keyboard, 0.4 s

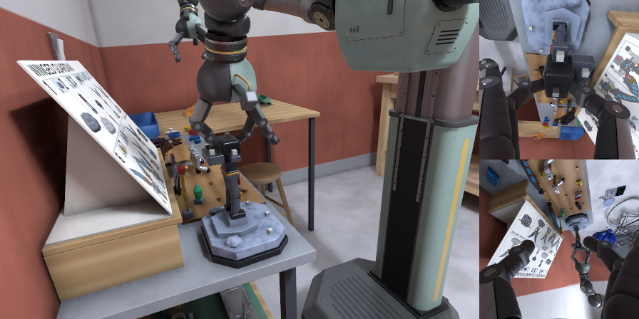R -155 -2 985, 3 81 -59, 100 -1 3, 65, tips 0 -43 145, 23 101 131, 0 40 147, -23 101 131. L -36 142 497, -11 94 32, -95 0 -32, 26, tips 0 21 143, 23 -84 143, 0 -23 144, -23 -84 143. Base. Camera 345, -3 34 94, 100 8 0

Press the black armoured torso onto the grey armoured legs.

R> a1 f1 x1 L> a1 r19 s2 x15 index 0 2 1 ring 0 2 1
